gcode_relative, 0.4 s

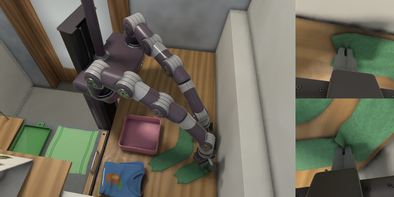R 642 -244 822, 15 -13 -98, 66 75 0, 3. L 617 -71 824, 33 7 -94, 24 -97 1, 3. Base. Camera 525 -672 1957, -23 51 -83, 91 40 -1

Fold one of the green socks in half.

T1 G91 G1 X-9.3 Y-8.4 Z25.7 A-0.4 B-0.3 C0.0 S0.5
T2 G91 G1 X-11.0 Y-9.9 Z25.6 A0.4 B-2.3 C-0.1 S0.4
